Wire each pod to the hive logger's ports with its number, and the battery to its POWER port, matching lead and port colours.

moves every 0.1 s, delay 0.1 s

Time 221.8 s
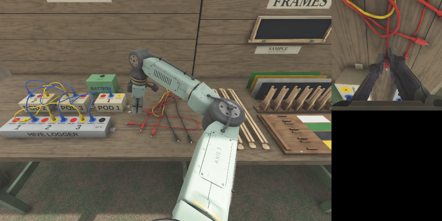C540 R466607390482598500511502401011e541570331 E500540

R514445498520487507500e530483479
R515448497523486507500
R515448497525486505500
R514449497525486504500
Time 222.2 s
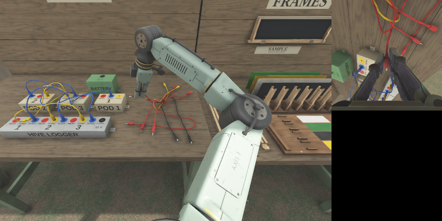C540 R472584389472594521526529408011e552562323 E500540

R513451498525487503500e525499478
R513449498526488502500e523498478
R513448497527488501500e520500480
R512449497527489499500e517503483
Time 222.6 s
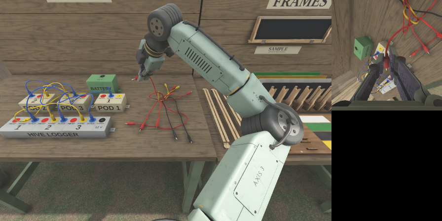C540 R478562388462579548540561432011e563562313 E500540

R511449498527491498500e514503485
R510449498527492497500e512502486
R510446498528493497500e511503487
R509447498528495496500e509504490
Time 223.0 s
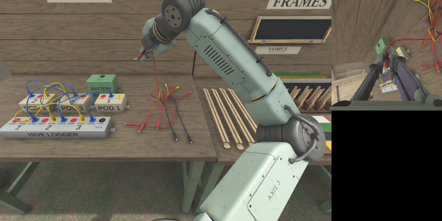C540 R482540387455556570550580468011e569562307 E500540

R509446498528496495500e507503492
R508445498529497494500e505499493
R508444498529498494500e504499494
R506445498529500494500e502499497
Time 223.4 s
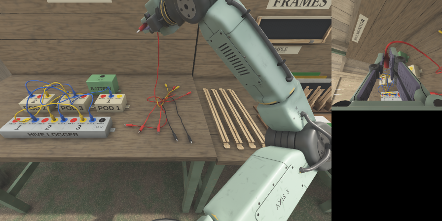C540 R486517386453527584557582505011e572563303 E500540

R506445498528502493500e500497499
R505443497528504493500e498494501
R505443497528505493500e497494502
R504445499528506493500e495492504
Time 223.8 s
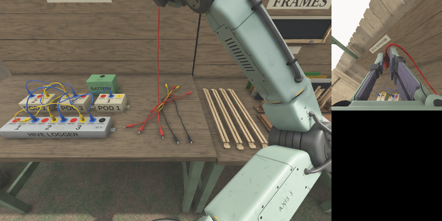C540 R489492385456496590566566536011e572560302 E500540

R503445499527507493500e492493508
R502444498527509493500e489493512
R503444498527511494500e485491515
R502445499527512495500
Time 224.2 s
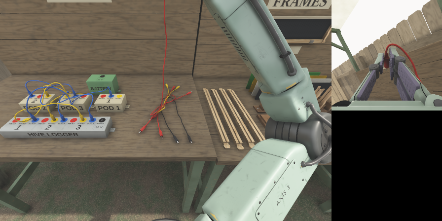C540 R491468384463465586577541550011e569556305 E500540

R502447499526513495500
R501449499525515496500
R500449498524516497500
R500453498523516498500
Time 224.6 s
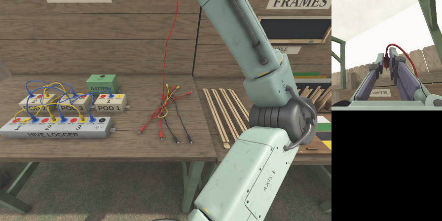C540 R492445383474437573588515544011e561552313 E500540

R501459498521516499500
R500466499518515499500
R499472499514513500500
R500474497509508501500
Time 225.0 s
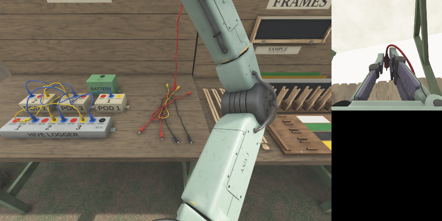C540 R492427382487418555597501525011e547551323 E500540

R501476495
R501485496
R500495498500500500500
R500501501
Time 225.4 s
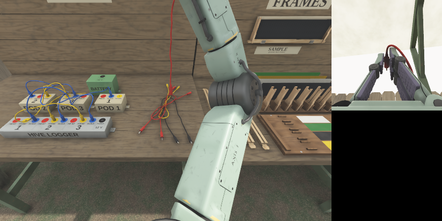C540 R492417380491413549598500518011e541546325 E500540

hold
hold
hold
hold
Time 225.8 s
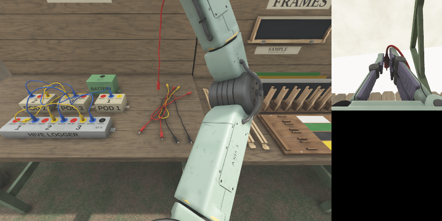C540 R492418380491413549598500518011e541546325 E500540

hold
hold
hold
hold
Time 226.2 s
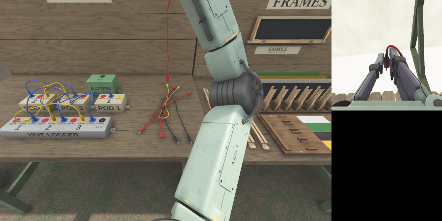C540 R492418380491413549598500518011e541546325 E500540

hold
hold
hold
hold
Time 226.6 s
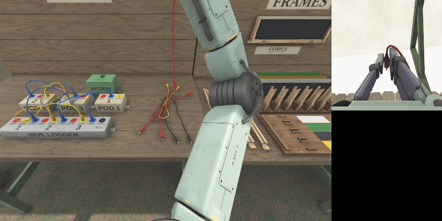C540 R492418380491413549598500518011e541546325 E500540

hold
hold
hold
hold
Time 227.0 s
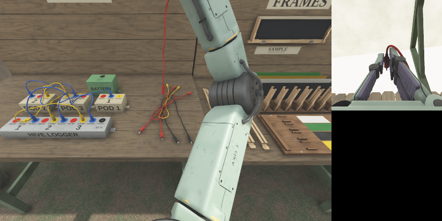C540 R492418380491413549598500518011e541546325 E500540

hold
hold
hold
hold
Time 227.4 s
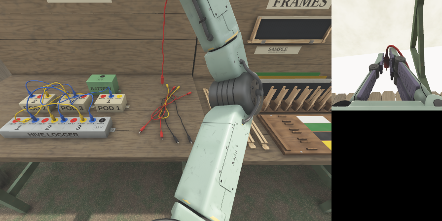C540 R492418380491413549598500518011e541546325 E500540

hold
hold
hold
hold
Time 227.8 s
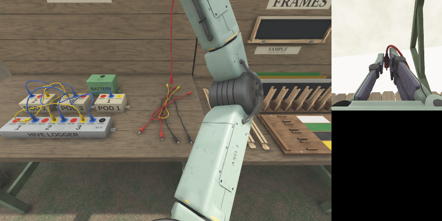C540 R492418380491413549598500518011e541546325 E500540

hold
hold
hold
hold
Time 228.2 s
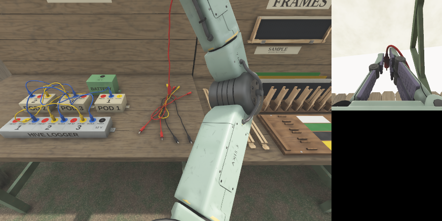C540 R492418380491413549598500518011e541546325 E500540

hold
hold
hold
hold
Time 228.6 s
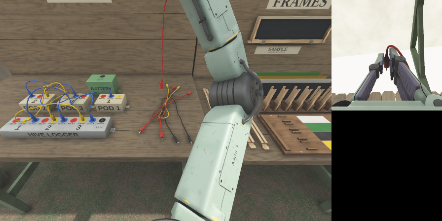C540 R492418380491413549598500518011e541546325 E500540

hold
hold
hold
R498500512500499500500
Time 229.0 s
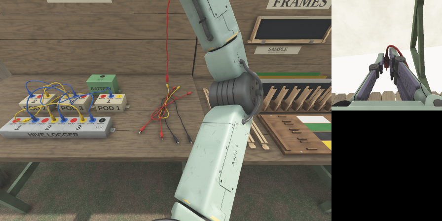C540 R492418380491413549598500518011e541546325 E500540

R497500525500498501500
R501501537499496503500
R507502541499495503500
R512502538499494503500
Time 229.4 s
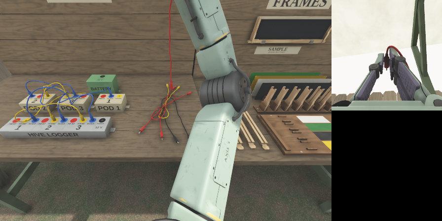C540 R492418389491413549598502521011e534547328 E500540

R513503532499495502500
R508502517499497501500
R503501506
hold
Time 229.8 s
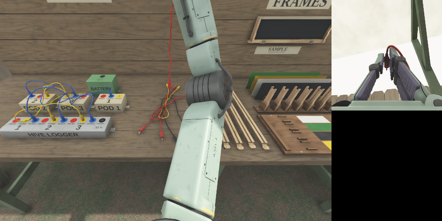C540 R496419402490414549596505528011e527549332 E500540

hold
hold
R501499499
hold
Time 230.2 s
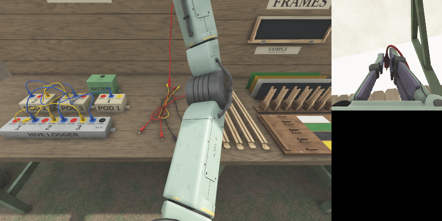C540 R496419402490414550596505528011e527549332 E500540

R501499499
hold
hold
hold
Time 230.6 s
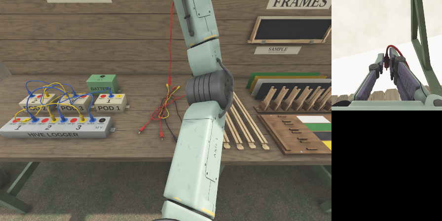C540 R496418402490414550596505528011e528548331 E500540

hold
B500503500
B501508500
B503515500
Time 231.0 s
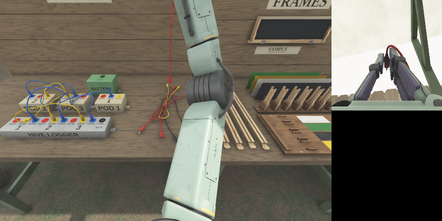C540 R496418402490414550596505528011e527548331 E500540

B505521500
B506526500
B507530500
B508534500
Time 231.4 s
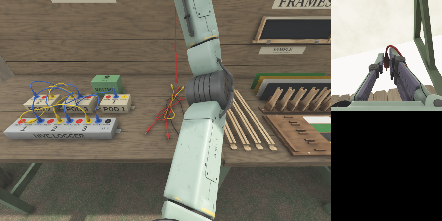C540 R496418402490414550596505528011e527548331 E500540

B509538501
B509540501
B509542500
B509542500
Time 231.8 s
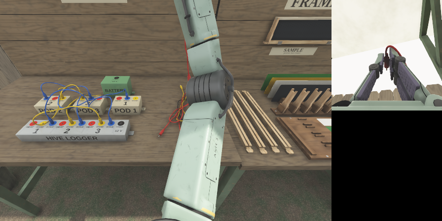C540 R496418402490414550596505528011e528548331 E500540

B509541500
B509541500
B509539500
B508535501
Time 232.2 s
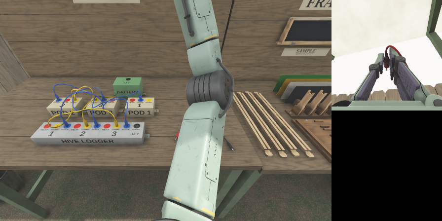C540 R496418402490414550596505528011e528548331 E500540

B507532501
B506527500
B505522500
B504516500
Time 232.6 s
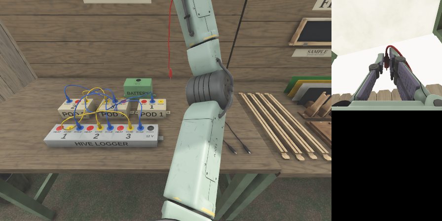C540 R496418402490414550596505528011e528548331 E500540

B503511500
hold
hold
hold
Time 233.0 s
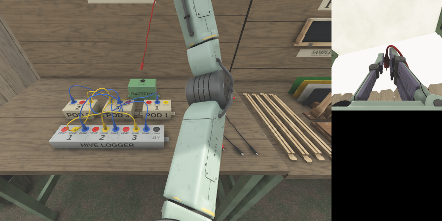C540 R496418402490414550596505528011e528548331 E500540

hold
hold
hold
hold
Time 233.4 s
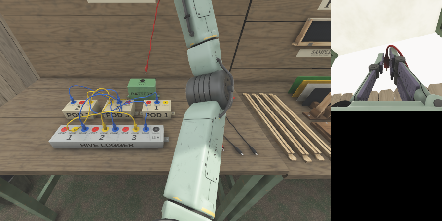C540 R496418402490414550596505528011e528548331 E500540

hold
hold
hold
hold
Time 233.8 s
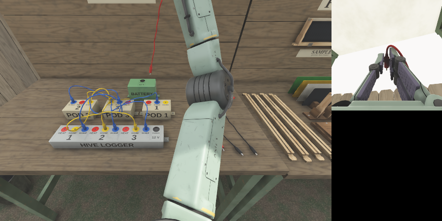C540 R496418402490414550596505528011e528548331 E500540

R511503514498497499500
R523506528496494499500
R535512536495491498500
R541519536494490497500
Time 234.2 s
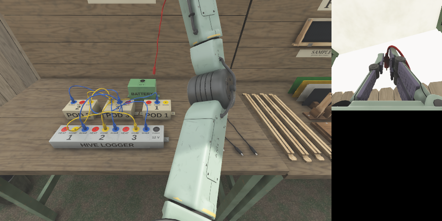C540 R501420408487415552595505532011e529547331 E500540

R545529531492490496500
R543538523492491496500
R535545521493493495500
R527550522495495494500
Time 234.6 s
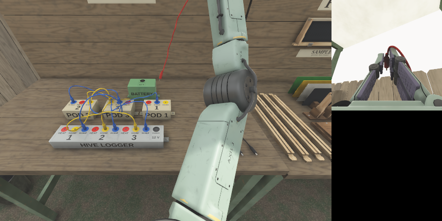C540 R519431421475422557589505545011e539546326 E500540

R521554523496497494500
R515554520496498495500
R509550513
R505545506499499498500
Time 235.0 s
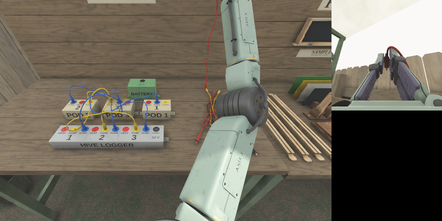C540 R528454430466428561587501549011e548557325 E500540

R503538502
R501529500
R499515499
hold
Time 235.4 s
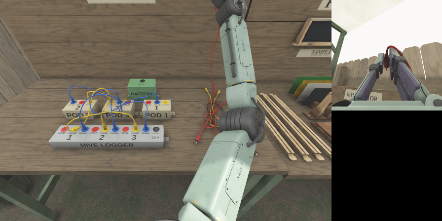C540 R530471432465429561587500550011e552572324 E500540

R500499500
hold
hold
R496512499
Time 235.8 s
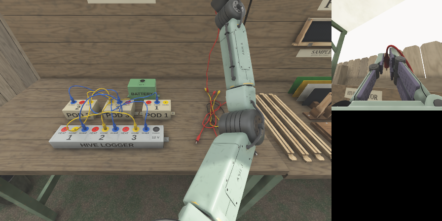C540 R530472432465429561587500550011e552573324 E500540

R491525496499500499500
R480538491496497495500
R467542485493494490500
R458539479490491484500
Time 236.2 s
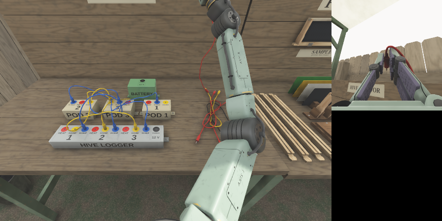C540 R525482430462432563586499551011e557580321 E500540

R453536477487489480500e537463462
R453533476485488478500
R455532476484488477500
R457533477484488477500
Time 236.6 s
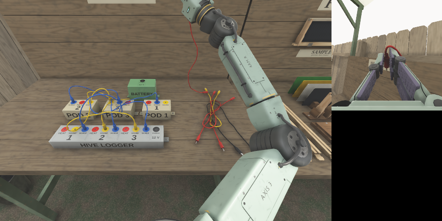C540 R506497420438455565576488564011e571570307 E500540

R459534477484489477500
R461538476484489478500
R465541476484489480500
R469547477486491484500
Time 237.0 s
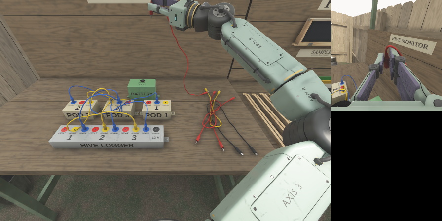C540 R488513410419494559559482579011e572548297 E500540

R473552477488493489500
R478556479491496495500e506501491
R483556482495499500500e510512492
R486559484496501502500e513522494
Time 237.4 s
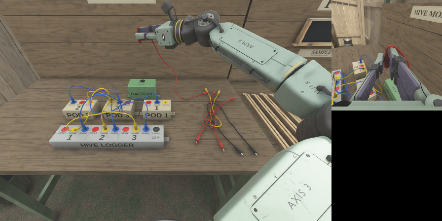C540 R477534400415517549548488587011e572542293 E500540

R489557487496501502500e512526498
R489560490496500502500e510528502
R489560494496500502500e507530506
R487559498496501502500
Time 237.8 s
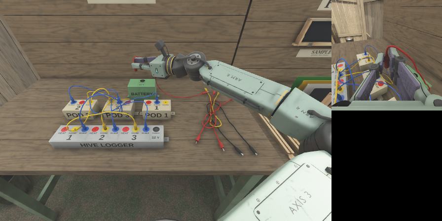C540 R471560395415517549549494587011e577553291 E500540

R484557502496501501500
R479549507
R476539511499500500500
R477525512
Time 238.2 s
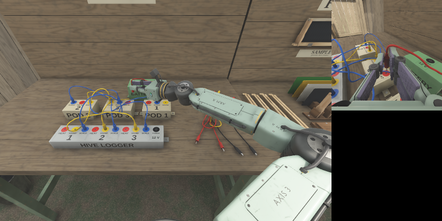C540 R464584395415518549550500587011e576567298 E500540

R480514511
R488506507
hold
hold
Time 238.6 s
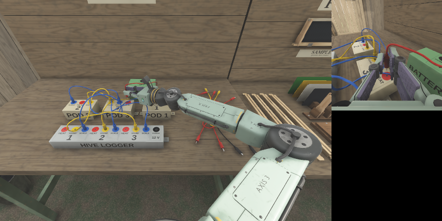C540 R456592400415518549550500587011e572572306 E500540

hold
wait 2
R499500500
R499500501
hold
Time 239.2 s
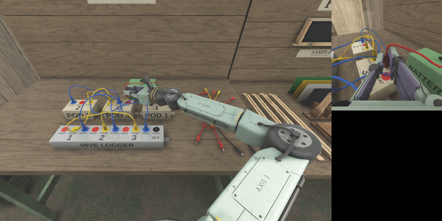C540 R456592400415518549550500587011e572571306 E500540

hold
hold
R501505499
R502510498
R502511499
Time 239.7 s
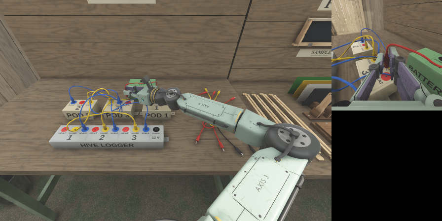C540 R456592400415518549550500587011e572572306 E500540

R501510500
R501508500
R500506501
R496503506500502500500
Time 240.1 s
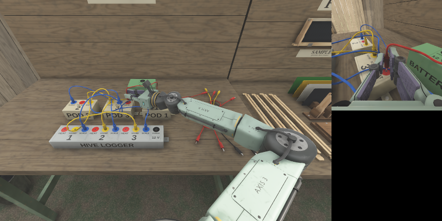C540 R456597400415518549550500587011e572576306 E500540

R491501512500504500500
R488500514500505500500
R489499515500505500500
R489500515500505500500
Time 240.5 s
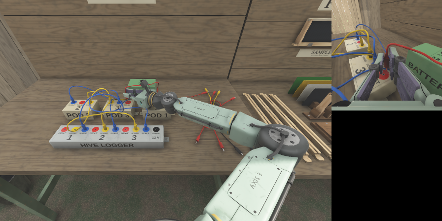C540 R453597404417518553554500584011e569574309 E500540

R490501514500505500500
R493502508
R498504503
hold
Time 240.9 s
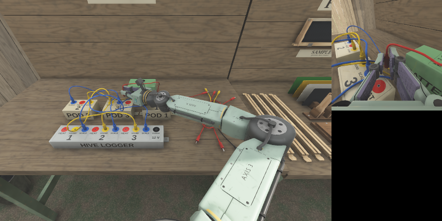C540 R449598409420518558559500581011e564572314 E500540

hold
R500496499
R500492498
R505489493500498500500
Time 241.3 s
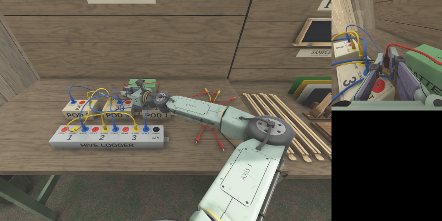C540 R449598409420518558559500581011e564572314 E500540

R509488488500496500500
R511488485500495500500
R510491485500495500500
R509494487500495500500
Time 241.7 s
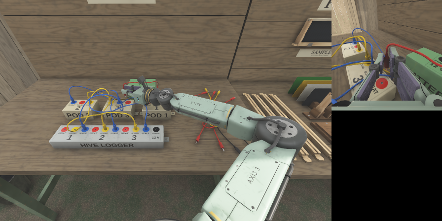C540 R452593405418518554555500583011e568570310 E500540

R508497489501495500500
R505499493
hold
hold
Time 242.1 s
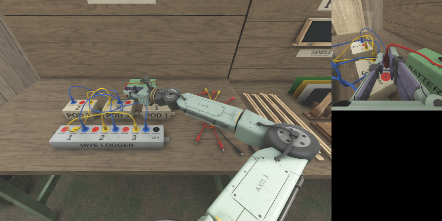C540 R456592400415517550550500586011e571572306 E500540

hold
hold
hold
R500506500
R499513500
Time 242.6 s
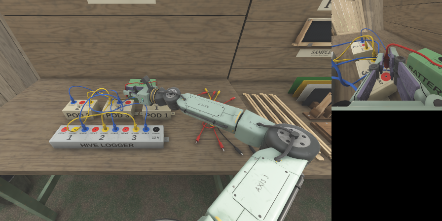C540 R456592400415517549550500587011e571572306 E500540

R499515500
R500513500
R500510500
R500508500
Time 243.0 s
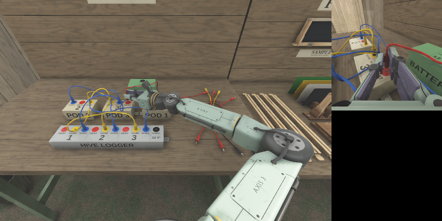C540 R456598400415517549550500587011e571576306 E500540

hold
hold
R500502500500500499500
hold
